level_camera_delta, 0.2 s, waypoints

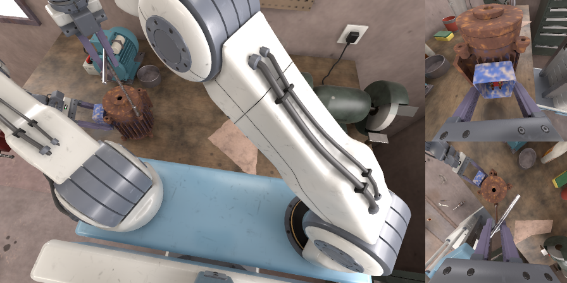R -246 349 374, -1 100 0, 77 0 63, 17. L -389 638 407, 79 60 11, 13 0 -99, 62. Camera 726, -1 90 44, 100 1 0

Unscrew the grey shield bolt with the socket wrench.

R500500500500497500483 L500499499500502500489
